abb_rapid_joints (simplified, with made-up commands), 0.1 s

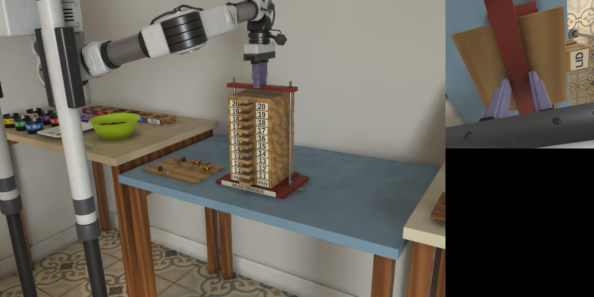R joints 84 103 -84 86 103 -98 -83, 669 -356 325, -1 0 -100, -100 7 1, 27. Torso joints 671. Base. Camera -507 -945 535, 81 50 -30, 52 -85 -4
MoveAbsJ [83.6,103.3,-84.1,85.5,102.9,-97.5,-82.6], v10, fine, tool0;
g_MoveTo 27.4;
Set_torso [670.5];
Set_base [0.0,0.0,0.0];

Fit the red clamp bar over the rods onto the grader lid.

MoveAbsJ [83.4,103.0,-84.1,85.0,103.0,-97.6,-82.9], v20, fine, tool0;
g_MoveTo 0.4;
Set_base [-0.1,-0.2,0.0];
